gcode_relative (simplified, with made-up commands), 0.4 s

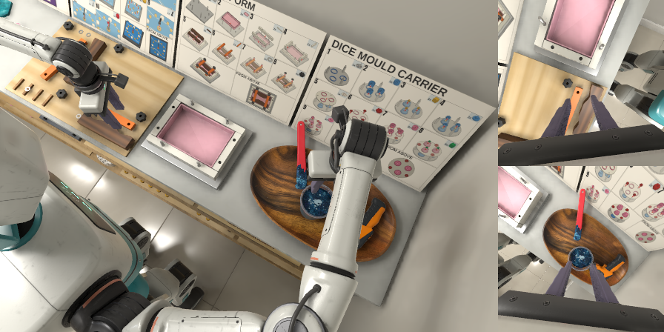R 515 -363 213, 0 0 -100, 63 -78 0, 45. L 350 214 97, 0 0 -100, -77 -64 0, 49. Base. Camera 238 -361 962, 25 21 -94, 64 -77 0

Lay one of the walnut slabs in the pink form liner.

T2 G91 G1 X-40.2 Y34.9 Z-14.9 A0.0 B0.0 C-25.1 S49.2
